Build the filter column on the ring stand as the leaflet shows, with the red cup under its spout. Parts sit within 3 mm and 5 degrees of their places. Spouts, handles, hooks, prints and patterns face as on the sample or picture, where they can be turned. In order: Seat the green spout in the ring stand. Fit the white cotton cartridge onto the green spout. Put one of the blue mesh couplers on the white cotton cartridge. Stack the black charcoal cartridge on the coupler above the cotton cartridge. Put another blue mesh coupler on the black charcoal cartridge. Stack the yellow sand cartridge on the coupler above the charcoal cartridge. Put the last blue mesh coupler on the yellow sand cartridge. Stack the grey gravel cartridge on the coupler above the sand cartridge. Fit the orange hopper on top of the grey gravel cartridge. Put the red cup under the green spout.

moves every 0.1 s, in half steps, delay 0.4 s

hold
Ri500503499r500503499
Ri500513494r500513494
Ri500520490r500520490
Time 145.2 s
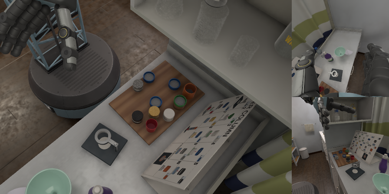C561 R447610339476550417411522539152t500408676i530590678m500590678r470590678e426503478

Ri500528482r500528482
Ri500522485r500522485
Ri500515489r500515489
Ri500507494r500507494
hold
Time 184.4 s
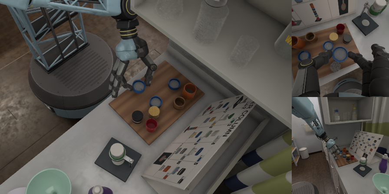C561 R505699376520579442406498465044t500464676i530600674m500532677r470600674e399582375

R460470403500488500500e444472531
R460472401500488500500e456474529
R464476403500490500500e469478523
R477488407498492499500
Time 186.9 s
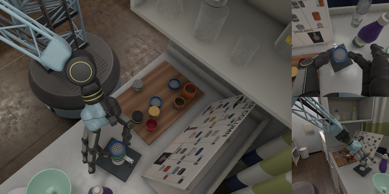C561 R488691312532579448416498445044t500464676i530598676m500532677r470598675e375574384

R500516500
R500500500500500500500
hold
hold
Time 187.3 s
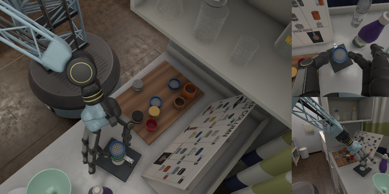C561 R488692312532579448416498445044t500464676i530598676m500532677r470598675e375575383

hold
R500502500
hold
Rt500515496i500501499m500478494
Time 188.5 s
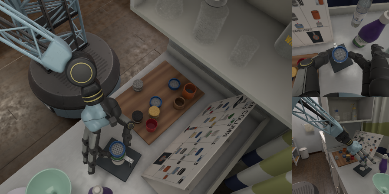C561 R488692312533579448416498445047t500463676i530600675m500533678r470598675e375575383

Rt500495500i500521486m500507500r500515490
Ri500520487r500516489
Ri500523483r500514490
R495496507r500511492
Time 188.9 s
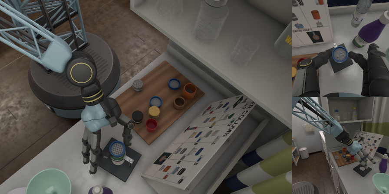C561 R488692312533579448416498445050t500461676i530595678m500535678r470598675e375575383

R490494516i500510491r500507495
R484490533500498500500i500505496
R480488552499496497500e463486521
R486494571497490497500e451502519
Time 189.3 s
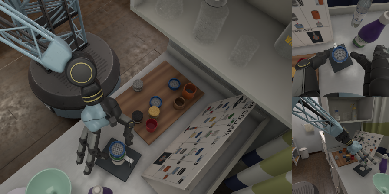C561 R488692312533579448416498445062t500456676i530613667m500542678r470618663e375575383

R499508582495484496500r500501499e450522510
R521526586493478495500e457552496
R538540585490472492500e463576485
R546548580490470492500e472590477
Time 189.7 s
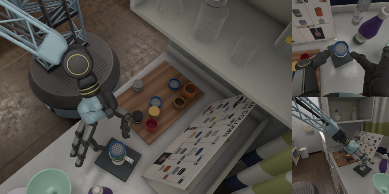C561 R486691317533579448417498444062t500456676i530623658m500542678r470623658e370572386

R549546577491472490500
R543540564491476490500
R533532552494480494500
R522522533495486496500
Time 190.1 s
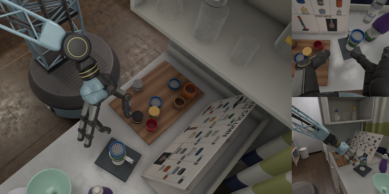C561 R489695337545574450427497432062t500456676i530625657m500542678r470625657e361582386

R512512519497492497500
R506506508
R501500503500498500500
hold
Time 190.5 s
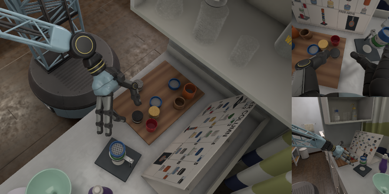C561 R498704352557568454441496420063t500456676i530625657m500542678r470625657e358600382

hold
R506504496t500501500
R511512493t500504500m500496501
R516524491t500505500
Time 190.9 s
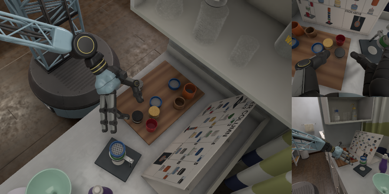C561 R500705354560567456444495417063t500456676i530625657m500542678r470625657e357603381

R517532489t500505500m500495500e517538487
R514536490t500505500m500495500e510542489
R506534496t500505500m500495500e505538493
R503524499t500505500m500495500e501530496
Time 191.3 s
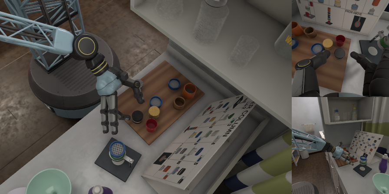C561 R501707354560567456444495417061t500457676i530625657m500542678r470625657e359604380

R500514500t500505500m500495500
Rt500505500m500495500
Rt500505500m500495500
R500500500t500505500m500495500
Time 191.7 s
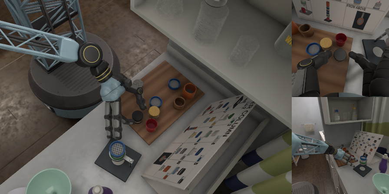C561 R504714352560567456444495417050t500462676i530625657m500536678r470625657e361612378

R500498500t500505499i500498502m500491498r500498502
R500492500t500511496i500494505m500482494r500494505
R500480500t500516494i500493506m500474490r500493506
R499460497500502500500i500493506m500475491r500492506
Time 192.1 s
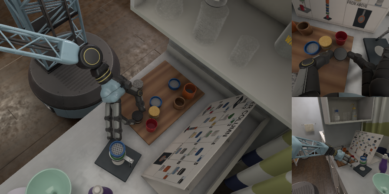C561 R504716352560567456444495417041t500467676i530625657m500531678r470625657e361614378

R496442492500504500500t500517495i500492506m500474491r500492506
R489426483502506501500i500492506r500492506
R480418472500510500500i500492506r500492505e492414523
R470420458500514500500i500492505r500492505e486424527
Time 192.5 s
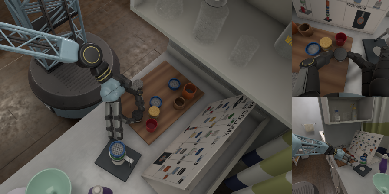C561 R504713352560567456444495417037t500469675i530619662m500529678r470619662e361612378

R462428444500518500500r500492505e490432528
R457438434500522500500i500497502r500492505e493440527
R454448431500526500500i500496502r500492505e494450523
R455458429500524500500i500496502r500492504e495460520
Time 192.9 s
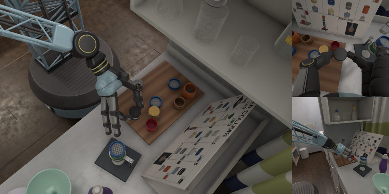C561 R501699348558567453440495420037t500469675i530612668m500529678r470611668e360596381

R461464429500522500500i500497501e502470513
R475480432499520502500i500497501e511488500
R491498435499514502500i500496502r500498501e519504488
R505514444498508499500i500495502e524518481
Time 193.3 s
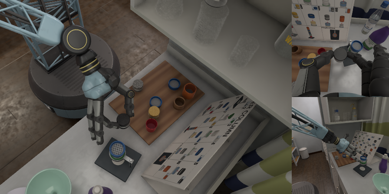C561 R491684332548567443426496433037t500469675i530604672m500529678r470600674e358582387

R512520460498504499500i500495502e520524479
R510518476
R507510487
R503504497
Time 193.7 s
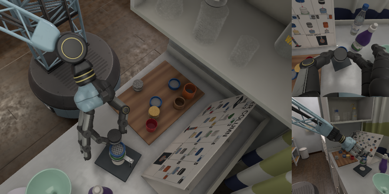C561 R486681317540567438418496442037t500469675i530600674m500529678r470596676e360579388

R502500501500502500500
hold
hold
hold
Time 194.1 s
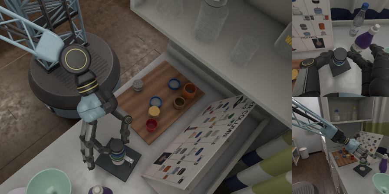C561 R488684312540567437418496443037t500469675i530596676m500529678r470595676e363582385

R500500500
R500504500
R498508499
R498508499
R500508500
R500510500
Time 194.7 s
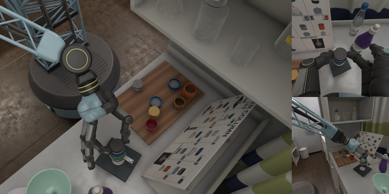C561 R488684312539567437417496444037t500469675i530596676m500529678r470595676e363583384

R500512500
R497512501
R497514501
R498516499
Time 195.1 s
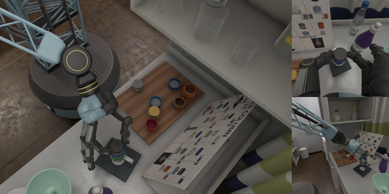C561 R488685312539567437417496444037t500469675i530596676m500529678r470595676e363584384

R500520500
R501500498
hold
hold
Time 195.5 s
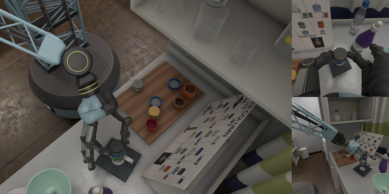C561 R488687312539567437417495444037t500469675i530596676m500529678r470595676e363585384

hold
hold
hold
R499500502t500511497i500499500m500483495
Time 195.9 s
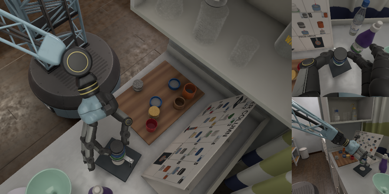C561 R488687312539567437417496444037t500469675i530596676m500529678r470595676e363585384

Rt500503499i500499500m500496499
Rt500499500i500501500m500501500
R500498500i500501500
Rt500499500
R500496500t500499500m500500499
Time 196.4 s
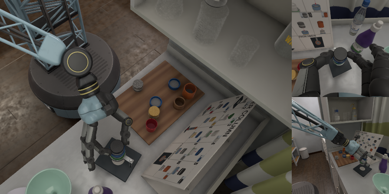C561 R488687312539567437417496444037t500469675i530595676m500529678r470595676e363585384

Rt500496500m500503500
Rt500491500i500512494m500508500r500512494
Rt500488500i500517491m500511500r500517491
Rt500491500i500520488r500517490
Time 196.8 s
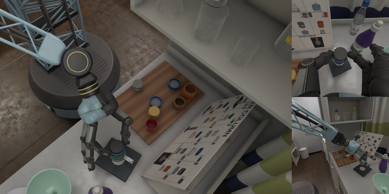C561 R488687312539567437417496444041t500467676i530596676m500531678r470595676e363585384

Rt500495500i500515489m500505500r500514490
R499500502i500511491m500501500r500511491
R495498509i500508493r500511491
R490494518i500506495
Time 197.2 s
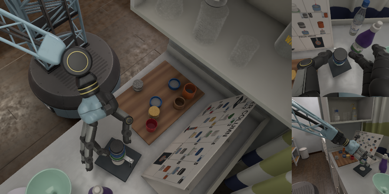C561 R488687312539567437417496444054t500460676i530605671m500538678r470604672e363584384

R483488536r500505496
R481486555500498500500e472484520
R492490571502498501500e478488515
R510500580504498501500e496494505
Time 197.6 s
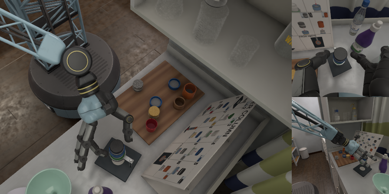C561 R488687313539567437417496444063t500456676i530621660m500542678r470620661e363584384

R535514582503498503500e519504488
R552522582505496504500e541514474
R563528579506496502500
R567528576506496502500
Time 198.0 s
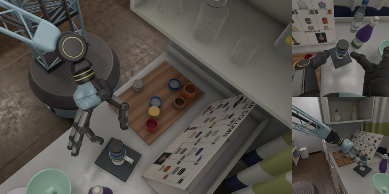C561 R484684324540567438418496443063t500456676i530625657m500542678r470625657e358581388

R568530577505496504500e570522463
R568530579505496504500e574528464
R566530578506496502500e577530468
R566530578506496502500e581528469
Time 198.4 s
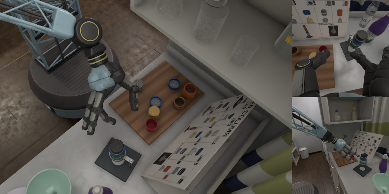C561 R494688342540570441419496441063t500456676i530625657m500542678r470625657e365584383

R566530578505496504500e586530471
R567530576505496504500e591532475
R568530579506496502500e592534479
R567528576506496502500e593534484
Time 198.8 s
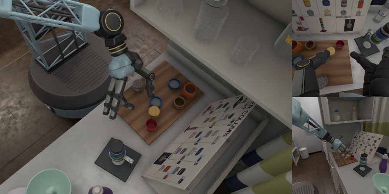C561 R509695359540573444421497439063t500456676i530625657m500542678r470625657e381590375

R563528575506496502500e591532489
R558526569506496502500e587530494
R548522557505496504500e571526497
R538514543
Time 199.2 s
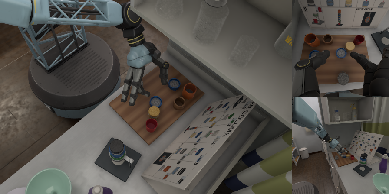C561 R523702376540576448423497436063t500456676i530625657m500542678r470625657e401597370

R522508527502498501500
R512506515
hold
R502500501
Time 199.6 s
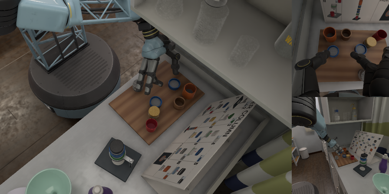C561 R536707391540578452425498434063t500456676i530625657m500542678r470625657e420604368

hold
hold
R504504495t500501500m500499500
R510510491t500502500i500499501m500496500r500499501
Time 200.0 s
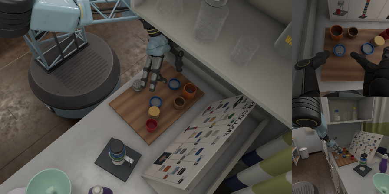C561 R539709395540579453425498434063t500456676i530625657m500542678r470625657e425605368

R515520486t500507499i500495504m500490498r500495504
R516528484t500501500i500501500m500499500r500500499
R512534489r500501499e510532497
R506534494
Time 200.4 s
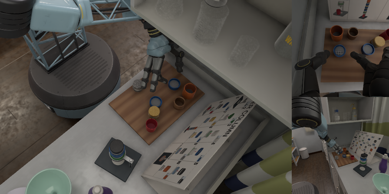C561 R540709394540579453425498434062t500456676i530625657m500542678r470625657e425606368

R501524498
R500512500
hold
hold
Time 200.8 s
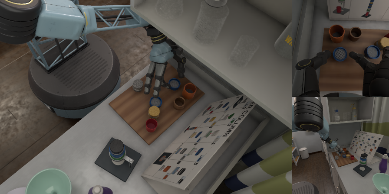C561 R543715392540579453425498434056t500459675i530623658m500538677r470623658e428610368

hold
Rt500501500m500499500
R500502500t500505500m500495500
hold
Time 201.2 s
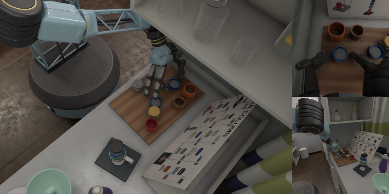C561 R543718392540579453425498434059t500458675i530625657m500540678r470625657e428613368

hold
Rt500504500m500495500
Rt500504500
Rt500504500m500496500
Rt500503500i500499501m500495499r500499501
R495492502t500508498i500495505m500486496r500494505
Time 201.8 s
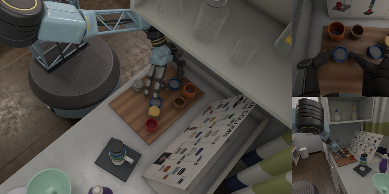C561 R543719392540579453425498434049t500462676i530625657m500535678r470625657e428613368

R490480505t500514496i500493506m500477493r500493506
R483460507t500516495i500493506m500476492r500492506
R474442508t500517496i500492506m500475493r500492506e466456501
R460424505i500492506r500492506e453444507
R448416499i500492506r500492505e437430510
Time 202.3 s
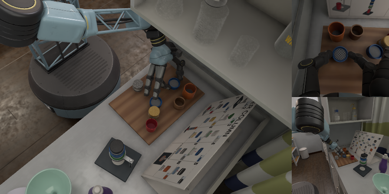C561 R542717392540579453425498434045t500464676i530623659m500532677r470622659e428613368

R438420484500502500500t500516496i500492505m500475492r500492505e419426514
R432430465500504500500i500492505r500492505e407430518
R427446447500504500500i500493504r500492505e397442523
R426458438500504500500i500493504r500492505e391452526
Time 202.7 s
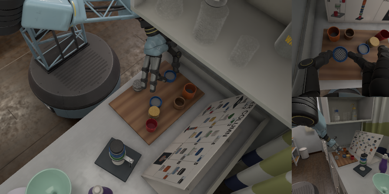C561 R537706393540579453425498434044t500465675i530614665m500532678r470614666e421603368

R425468429500506500500i500494503r500492504e395464529
R426472427500506500500e397464534
R426474427500506500500i500496502e404466538
R426474427500506500500i500496502r500497501e410468540
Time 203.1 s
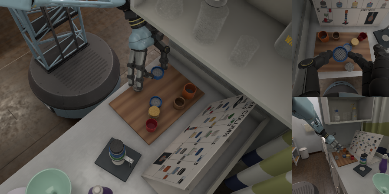C561 R520690385539579452424498436044t500465675i530604672m500532678r470603672e401588372

R426474427500506500500e415470544
R427472425499506502500e423470545
R426474427499506502500e428470547
R429476424500506500500e437472546
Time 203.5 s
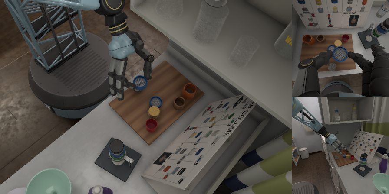C561 R506684371537579451421499439044t500465675i530599674m500532678r470596676e379580380

R440480417e453480537
R455486410500504500500e471488522
R479496404e496502501
R501504401500504500500e517514483
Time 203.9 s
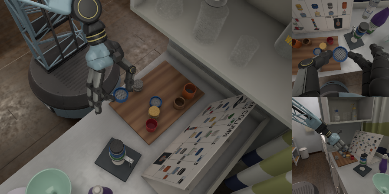C561 R489679355534579449419498442044t500465675i530596676m500532678r470594676e361574389

R520514405e535524468
R536518415e544530460
R535518432e542530464
R528514450e533524473
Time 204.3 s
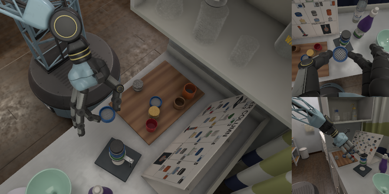C561 R480676335533579449417499444044t500465675i530596676m500532678r470594676e355571394

R519508471e520516484
R512504485e512510491
hold
hold
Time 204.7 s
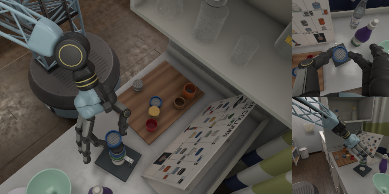C561 R486679315533579449416499445044t500465675i530596676m500532678r470594676e363577387

hold
hold
hold
R502502501
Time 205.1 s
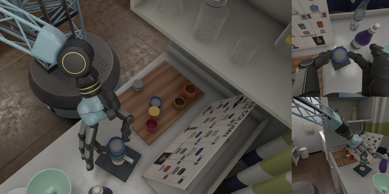C561 R488680312533579448416499445044t500465675i530596676m500532678r470594676e366579385

R502506501
R502510501
R499510502
R499510502
R500512500
R502514501
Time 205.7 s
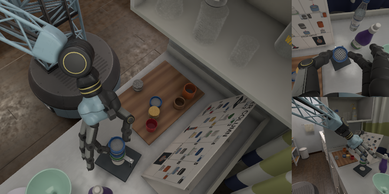C561 R488681312533579448416499445044t500465675i530596676m500532678r470594676e366580385

R500516500
R500520500
R500520500
R500518500
